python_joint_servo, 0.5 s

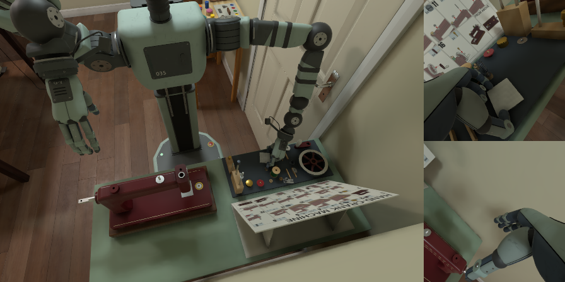R joints 161 38 65 111 78 -24 -21, 437 -184 478, 0 0 -100, 100 0 0, 81, tips 13 -10 103, 18 89 104, 3 90 105, -11 90 102. L joints 111 70 7 104 -13 -8 -77, 381 332 8, -11 -32 -94, -95 33 0, 28, tips 14 -12 91, 13 -68 92, 5 -37 55, -8 -34 50. Torso joints 782. Base. Camera 750 -7 849, -52 13 -85, 24 97 0
right.servo_j([2.812, 0.663, 1.127, 1.931, 1.355, -0.410, -0.362])
right.gripper.move(0.081)
right.move_thumb(0.013, -0.010, 0.103)
right.move_index(0.018, 0.089, 0.104)
right.move_middle(0.003, 0.090, 0.105)
right.move_ring(-0.011, 0.090, 0.102)
left.servo_j([1.939, 1.220, 0.115, 1.818, -0.230, -0.133, -1.336])
left.gripper.move(0.028)
left.move_thumb(0.014, -0.012, 0.091)
left.move_index(0.013, -0.068, 0.092)
left.move_middle(0.005, -0.037, 0.055)
left.move_ring(-0.008, -0.034, 0.050)
torso.move(0.782)
base.move(0.000, 0.000, 0.000)

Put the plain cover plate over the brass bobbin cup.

right.servo_j([2.813, 0.663, 1.128, 1.932, 1.355, -0.411, -0.362])
left.servo_j([2.032, 1.243, 0.063, 1.853, -0.190, -0.133, -1.346])
left.gripper.move(0.013)
left.move_thumb(0.013, -0.018, 0.090)
left.move_index(0.014, -0.061, 0.091)
left.move_middle(0.005, -0.038, 0.053)
left.move_ring(-0.008, -0.035, 0.048)
